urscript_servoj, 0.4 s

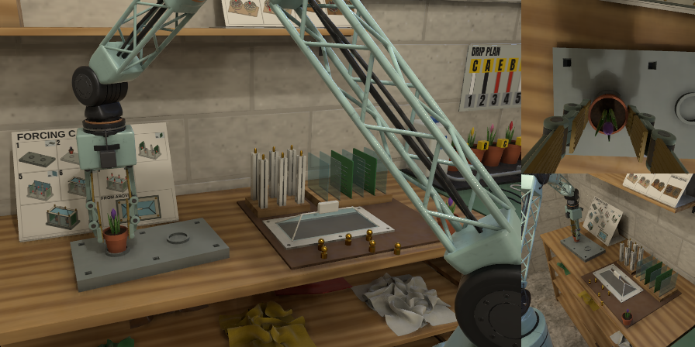R joints 1 36 92 0 51 40, 846 -7 89, 0 0 -100, -65 -76 0, 56. Torso joints 18. Camera 74 658 550, 47 -83 -32, -87 -49 1
servoj([0.0093, 0.6301, 1.6126, 0.0026, 0.8970, 0.6933])
rq_move(174)
set_torso([0.018])

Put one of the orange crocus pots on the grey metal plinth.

servoj([0.0097, 0.6293, 1.6133, 0.0038, 0.8966, 0.6920])
rq_move(125)
